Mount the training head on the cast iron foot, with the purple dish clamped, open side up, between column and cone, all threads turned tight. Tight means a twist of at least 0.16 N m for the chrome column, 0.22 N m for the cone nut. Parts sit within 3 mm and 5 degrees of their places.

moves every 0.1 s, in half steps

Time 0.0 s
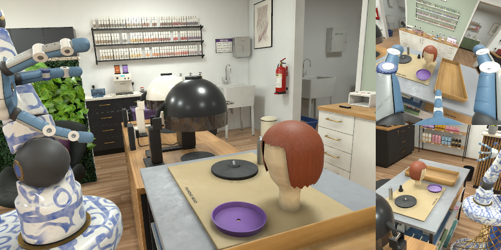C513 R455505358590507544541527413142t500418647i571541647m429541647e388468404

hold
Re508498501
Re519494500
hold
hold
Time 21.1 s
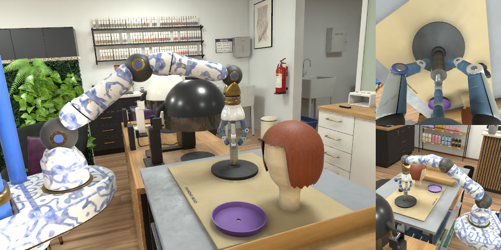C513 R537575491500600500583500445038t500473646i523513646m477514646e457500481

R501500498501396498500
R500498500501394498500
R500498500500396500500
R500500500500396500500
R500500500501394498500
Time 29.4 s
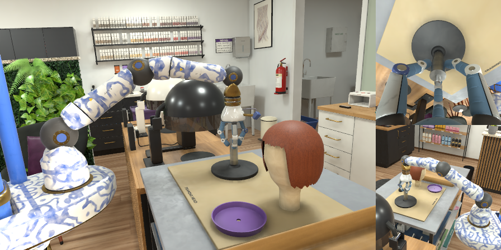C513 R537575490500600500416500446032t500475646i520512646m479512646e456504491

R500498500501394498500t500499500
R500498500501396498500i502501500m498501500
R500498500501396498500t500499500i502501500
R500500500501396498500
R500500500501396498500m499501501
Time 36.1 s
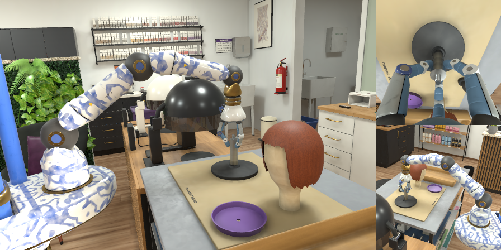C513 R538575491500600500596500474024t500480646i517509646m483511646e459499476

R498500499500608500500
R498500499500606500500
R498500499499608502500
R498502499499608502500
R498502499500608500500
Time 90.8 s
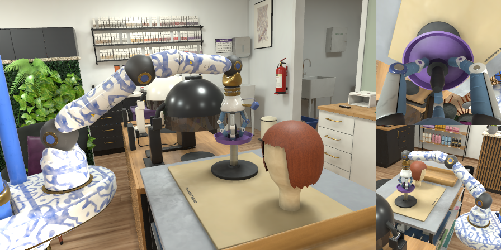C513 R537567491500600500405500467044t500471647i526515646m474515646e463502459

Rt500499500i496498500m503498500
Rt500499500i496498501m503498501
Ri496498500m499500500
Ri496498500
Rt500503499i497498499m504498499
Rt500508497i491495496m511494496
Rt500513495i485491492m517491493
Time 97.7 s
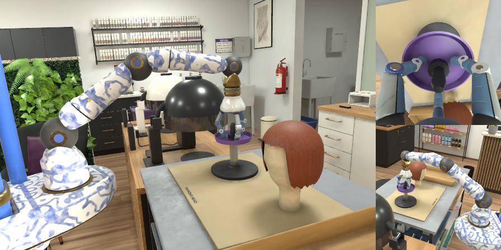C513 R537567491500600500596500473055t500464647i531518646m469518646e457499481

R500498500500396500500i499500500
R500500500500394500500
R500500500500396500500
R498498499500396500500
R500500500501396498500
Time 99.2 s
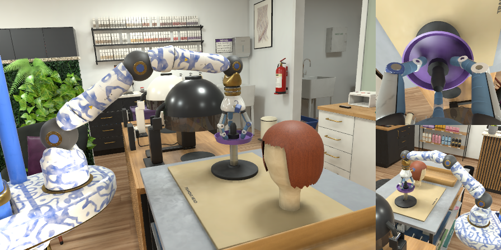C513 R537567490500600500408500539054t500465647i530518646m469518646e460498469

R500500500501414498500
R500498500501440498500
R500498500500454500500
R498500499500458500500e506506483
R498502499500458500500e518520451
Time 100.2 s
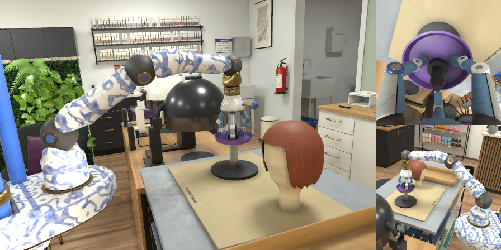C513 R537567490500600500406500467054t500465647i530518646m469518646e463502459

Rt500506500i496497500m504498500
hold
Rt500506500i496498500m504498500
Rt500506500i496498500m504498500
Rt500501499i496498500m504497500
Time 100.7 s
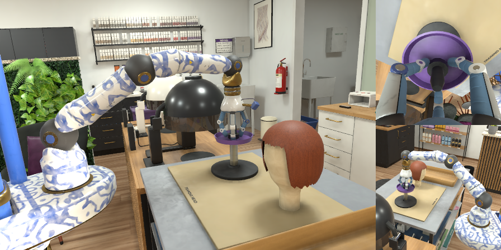C513 R537567490500600500406500467043t500472647i526515646m474516646e463502459

Rt500500499i496498500
Ri496498500m499500500
Ri496498500
Ri499499499m502499499
Rt500507498i493496497m509495497
Rt500512496i487492494m515491494
R500498500500502500500t500514495i484491493m517490493
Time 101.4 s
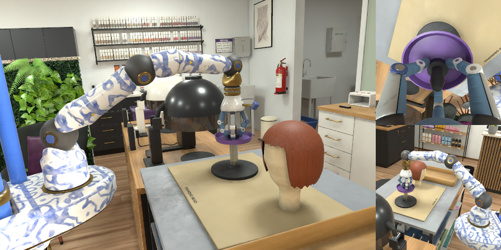C513 R537567490500600500405500467037t500472646i521512646m476514646e463502459

R500498500500532500500
R500498500500576500500i485491493
R500500500499602502500
R500500500499608502500m515490493
R500498500499608502500
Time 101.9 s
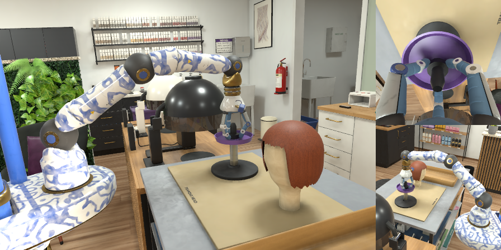C513 R537567491500600500410500544037t500473646i521512646m477514646e462500461

R500498500500608500500
R501500498500608500500
R501500498499608502500
R501500498499608502500
R501500498499608502500
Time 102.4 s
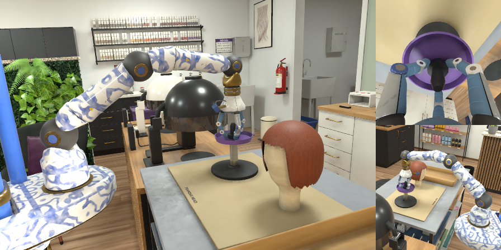C513 R537567491500600500492500600037t500473646i521513646m477515646e460499466

R501500498499608502500
R501500498500606500500e498498508
R499500497500606500500i485490492m514488493
R499500497499608502500
R499500497499608502500
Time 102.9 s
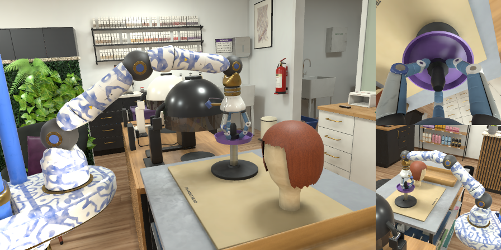C513 R537567491500600500581500559037t500473646i521513646m477514646e459498469

R499500497501608503500
R499500497501608503500
R499500497499610502500
R498500499499606502500
R498500499499606502500
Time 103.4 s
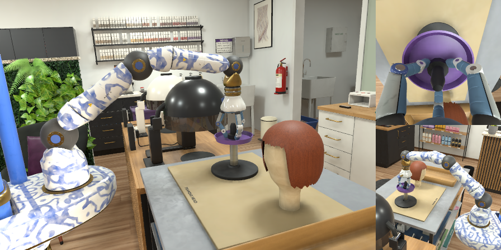C513 R538567491500600500592500461037t500473646i522512646m477514646e458498473

R498500499499608502500
R498500499500608500500
R498500499500608500500
R497500501499608502500
R497500501499608502500
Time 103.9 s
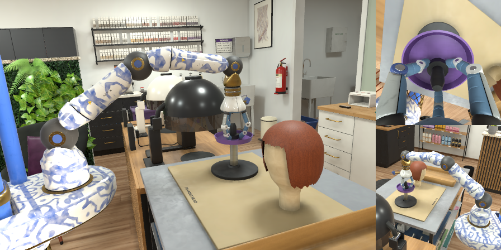C513 R538567490500600500514500401036t500473646i521512646m477514646e457498478

R497500501500608500500
R497502501500608500500
R499502502499606502500
R499500502499608502500
R499500502500608500500
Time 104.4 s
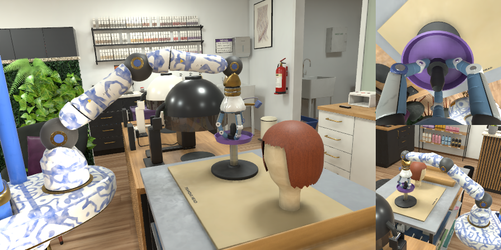C513 R537567490500600500423500437036t500473646i521512646m477514646e457499482

R499502502500586500500
R499502502500560500500
R501500503499546502500i485490493m513489494
R500502500499540502500
R501506498499540502500e500522538
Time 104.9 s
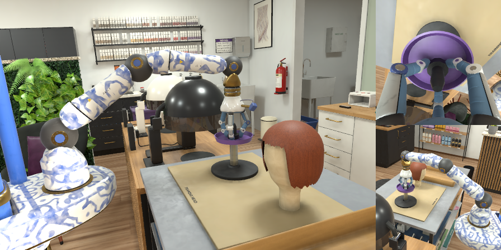C513 R537567490500600500401500485036t500473646i521512646m476513646e456500485

R500504500500532500500e498532558
R501502503
R502502501500504500500
hold
hold
R502502501500498500500t500507497i492494496m508494497
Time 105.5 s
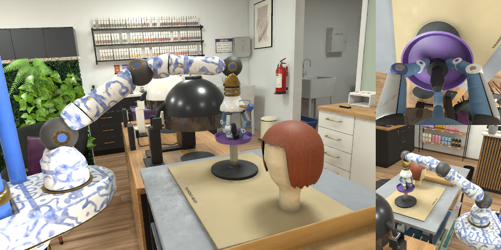C513 R537567490500600500400500497037t500472646i521512646m476513646e456504492

Rt500501500i499499500m501499500
R502502501500496500500t500499500i501500500m499500500
R502502501500492500500t500498500i501500500m499500500
R500502500500482500500t500498500i501500500m498501500
R500502500500468500500t500497500i502501500m498501500
R500500500500438500500t500495500i507503500m495503500
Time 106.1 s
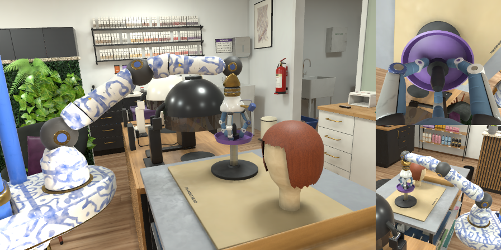C513 R537567491500600500401500483042t500470646i523515646m474515646e456504492

R503500499500408500500i509504500
R500500500501396498500i509503500
R500500500501396498500i507503500e498492493
R500500500501394498500
R500500500500394500500i500500501
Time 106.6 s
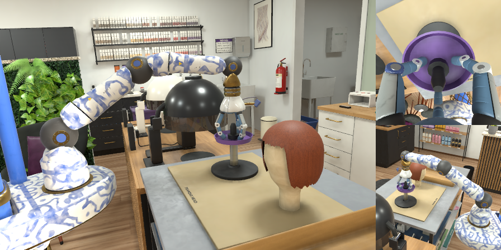C513 R537567491500600500456500410056t500465646i533519646m470517646e456502489

R500500500500396500500i498499501
R500500500500394500500
R500500500503394499500i497498500
R500500500503396499500m500501501
R500500500500394500500
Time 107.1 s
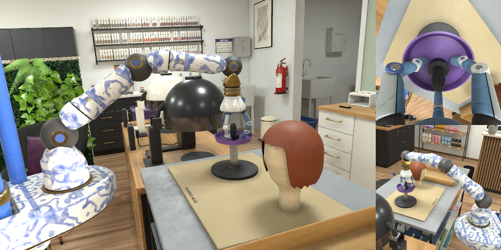C513 R537567491500600500553500415054t500465646i530518647m470517646e456500484

R500500500500396500500
R500500500500396500500
R501498498501396498500
R500498500501396498500
R500500500500396500500i501500500
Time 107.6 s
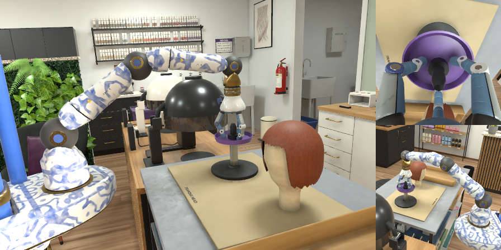C513 R537567490500600500600500499053t500465646i530517647m470518647e457498480

R500500500500396500500
R500500500501394498500
R500498500501394498500m500499499
R500498500500394500500
R500500500500396500500
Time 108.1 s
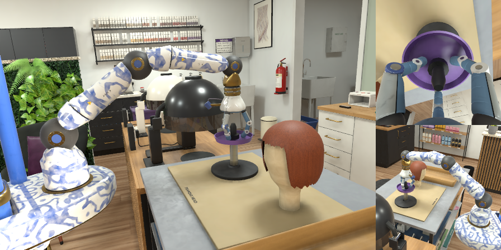C513 R537567491500600500554500584053t500465646i531517647m470517646e458498476

R500500500501396498500
R498498499501396498500
R498498499500394500500
R500500500500396500500
R500500500501394498500
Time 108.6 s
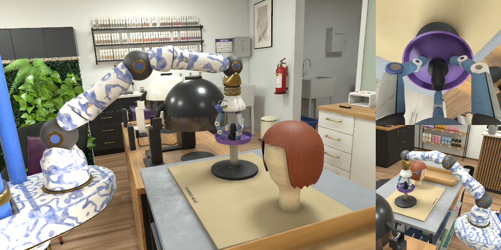C513 R537567490499600500459500591053t500465646i531517647m470517646e459498471

R500498500501394498500
R501498498501394498500
R500500500501396498500e501500492
R500500500501400498500
R499498502501422498500
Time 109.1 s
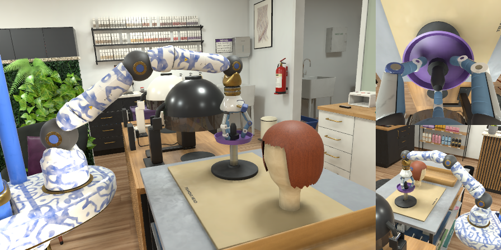C513 R537566491500600500401500515053t500465646i531517647m470517646e459498468

R501500498500446500500
R500500500500456500500
R497502501500460500500e510508470
R498500499500462500500e519520441
R501496496501476498500e516520451
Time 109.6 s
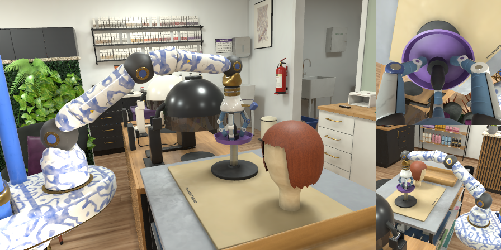C513 R537567491499600500404499471053t500465646i531517647m470517646e462501461

R503496499501492498500
hold
hold
Rt500501500i498499500m501500500
Rt500504500i495498500m504498500
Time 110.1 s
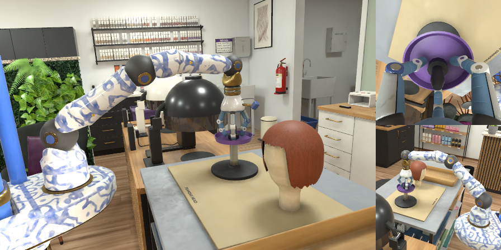C513 R537566490500600500406500467053t500466646i530517647m470517646e463502459

hold
Rt500504500i495498500
Rt500504501i495497500m503498501
Rt500504501m503498501
Rt500505500i495497500m504498500
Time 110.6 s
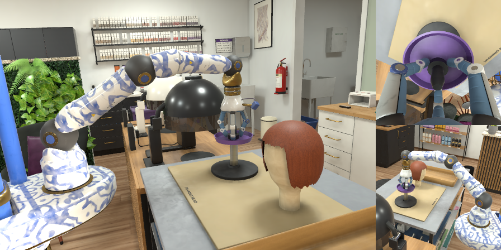C513 R537566490500600500406500467041t500472647i524514647m475514647e463502459

Rt500501500i500500499m505497500
Rt500502499i498499499m502499499
Rt500508497i491494496m508495497
Rt500513495i484491494m513492494
Rm514492494
R500500500500504500500
R500500500500540500500t500512496i486491494
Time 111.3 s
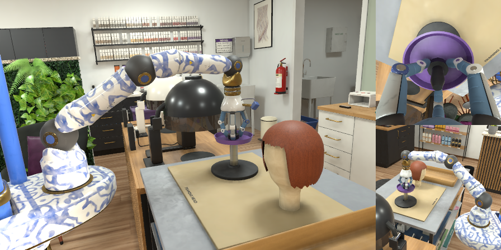C513 R537567490500600500404500472037t500474646i522513647m477513647e463502459

R500500500499584502500
R500500500499604502500t500513495i485491493m514491493
R500500500499608502500t500514495i483490492m516490492
R500500500500608500500t500515494i481488490m518488491
R500500500500606500500t500516494i480488490
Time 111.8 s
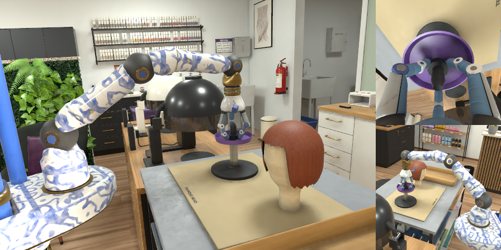C513 R537567491500600500423500564036t500474646i523513647m478514646e461500462

R500500500499606502500
R500500500499606502500
R500500500499606502500
R500500500502608501500
R501500498500608500500
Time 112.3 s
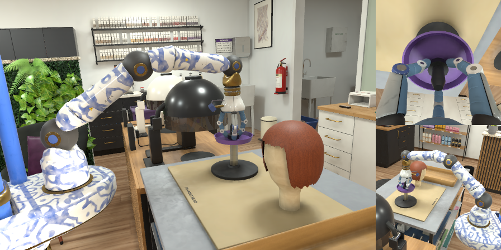C513 R537567491500600500515500599036t500475646i523513647m478514646e460499466

R501500498499608502500
R501500498501606503500
R501500498501606503500e498498506
R500500500499606502500
R501500498499608502500
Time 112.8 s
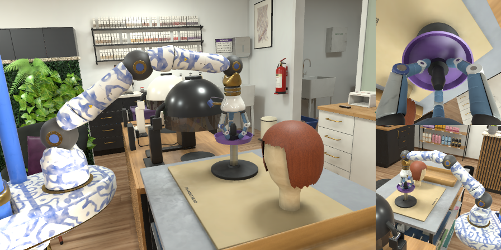C513 R537567491500600500592500540036t500475646i523513647m478514646e459498470

R499500497500608500500
R499500497500608500500
R499500497499606502500
R499500497499608502500m517486491
R498500499499606502500
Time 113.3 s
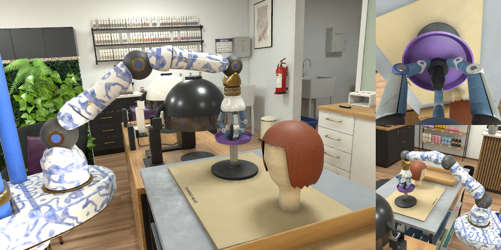C513 R538567491500600500581500442036t500474647i523513647m478514646e458498474

R498500499499608502500
R498502499500606500500
R498502499500606500500
R498502499499608502500
R498502499499608502500
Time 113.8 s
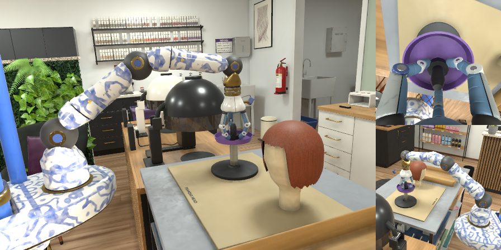C513 R538567490500600500493500400036t500474647i523513647m478513646e457498479

R498502499499606502500
R497502501499606502500
R497502501500606500500
R497502501500604500500
R500502500499594502500i478491490m515485491
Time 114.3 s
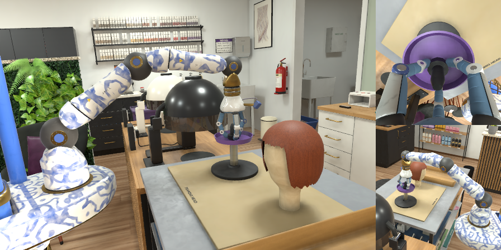C513 R537567490500600500412500452036t500474647i523512646m479514646e456499483

R500502500499580502500
R500504500499562502500e500512519
R499506497499550502500e499530548
R500504500499532502500m514484491e500534552
Ri477493490
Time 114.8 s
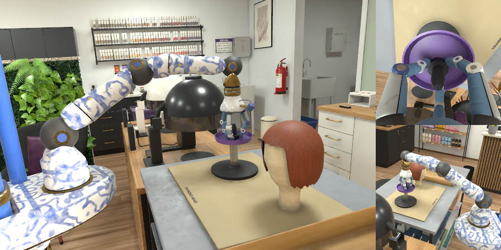C513 R537567491500600500400500495036t500474647i525510646m481516646e456504492

Rt501516493i476495490m511482492
R501502498500502500500
Ri477494490m512483492
Rt500507497i489497496m506493497
Rt500500501i500499500m501500500
R501502498500500500500t500499500i501500500m499500500
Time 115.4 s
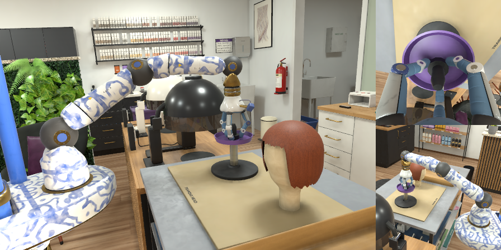C513 R537567491500600500400500496038t500472647i526510646m480517646e456504492

R501502498500498500500t500499500i501501500m498500500
R500500500500488500500t500498500i501501500m498500500
R500500500500476500500t500497500i503502500m497501500
R500500500500462500500t500493500i506505500m492502500
R500498500500448500500i505506500m493501500
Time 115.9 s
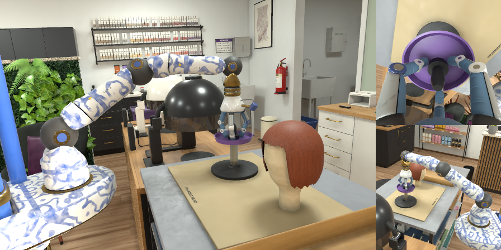C513 R537567490500600499404500473049t500467647i530514646m474518646e456504492

R500498500500442500500t500494499i504506500m494500500
R500498500500440500500t500499499i500503500
R500500500500454500500i499501500
Rt500501500
Ri499499500m500499500
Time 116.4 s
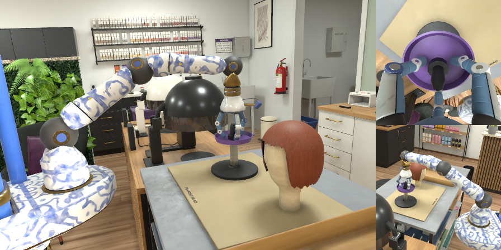C513 R537567490500600499420499440054t500465646i530518646m470518646e456503490

hold
Rm499500500
R500498500t500504500i496498500m503498500
R499496497
R499496496t500504500i496498500m504498500
Rt500504500i496498500m503498500
Rt500504500i496498500m503498500
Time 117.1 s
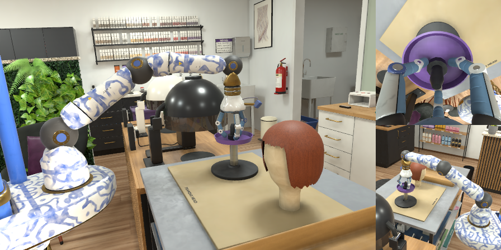C513 R537566490500600499420500440045t500469646i526515646m473515646e456502490

Rt500499500i496498500m503498500
Ri496497500m503498500
Ri496497500m499500500
Ri496497500
Rt500503500i496498499m504498499
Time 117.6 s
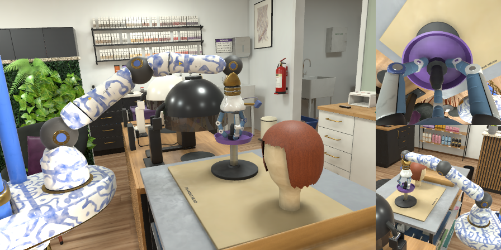C513 R537566490500600499420499440041t500468646i521512647m474514646e456502490

R499500502500510500500t500509498i489494495m513493496
R499500502500526500500t500515495i483490491m519490492
R500500500500546500500t500515494i481489489m519489491
R500500500500562500500i480491490m517488492
R500498500500564500500t500513495i480494490m515486492
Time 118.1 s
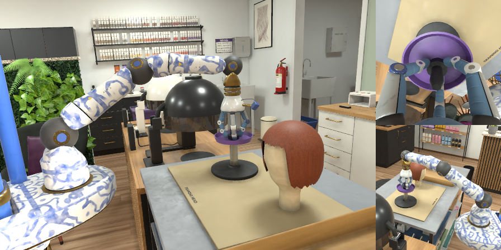C513 R537566490500600500403500474035t500473645i522506646m480518646e456503491

R500498500500556500500i478497491m513483492
R499498502500536500500t500511496i478501491m512480492
R499498502500516500500i477503491m510477491
Ri476505491m509475491
Ri476506491m508474491
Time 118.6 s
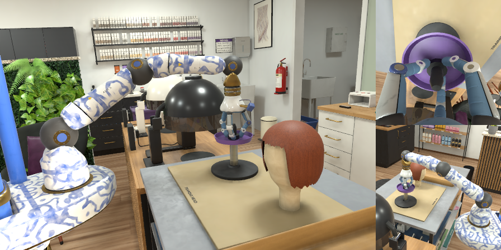C513 R537566490500600500400500496035t500473645i522504645m482520645e456504492

Ri477505491m509476491
R499482502501502496500t500505499i489501497m506489497e492494506
R499456502503502490500t500499500i500499500m501500500
R498426499504494482500i501500500m500501500
R498414493501480477500t500496500i503501500m497504500
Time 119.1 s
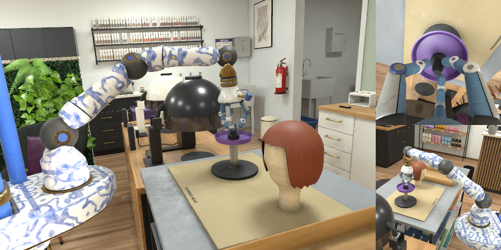C513 R537555490509600502401510492034t500473645i522504645m482519645e452498492

R505424478496452480500t500490501i511510501m489503501
R509442467488420486500t500485501i514514501m484502501
R510456457483402488500t500482501i516515501m482504501
R510466457480398491500t500481500i516514500m482506500
R510472457477398493500t500482500i516512500m482508500
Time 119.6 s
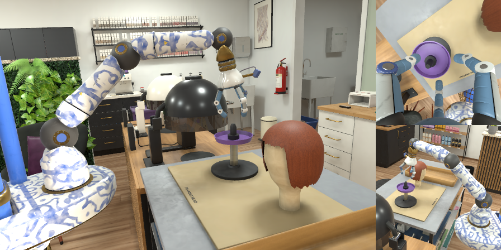C513 R540542480519598501440513421081t500449646i541523647m460525647e447489485

R512474458477398493500t500482500i516511500m482508500
R510476457477400493500t500481500i516510500m483509500
R510476457475398494500t500485501i516510500m484509500
R510478457473398493500t500484500i516510499m484509499
R512482458473398493500t500490500i512507499m488507499
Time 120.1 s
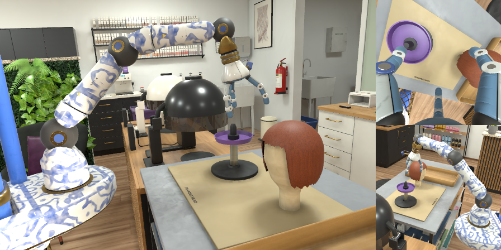C513 R543536468525597499532491406139t500421647i566539647m434539647e447486476

R510482457472398495500
R510484457470400496500t500498500
R512486458470398496500
R510488457470398496500
R510490455468400496500
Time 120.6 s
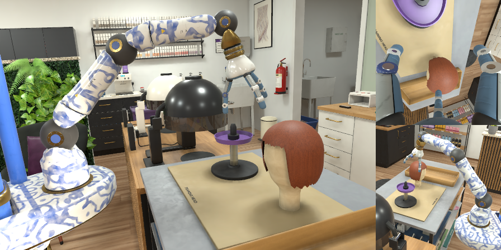C513 R546532456529596498593471477142t500418647i571541646m429541646e448485467

R510492457466402495500
R512492458465400497500
R510494457465402499500
R510498457463402498500
R510500457463402498500
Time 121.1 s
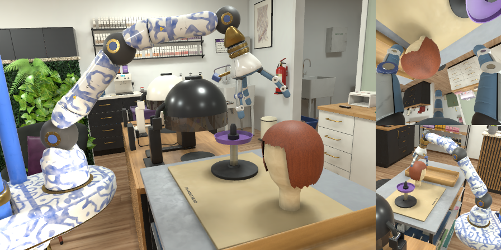C513 R549530444534594495568479570142t500418647i571541646m429541646e448485459

R510502457463402498500
R512502458460404500500
R510502457458404499500
R510506457458404499500
R510506457458404501500e502504480
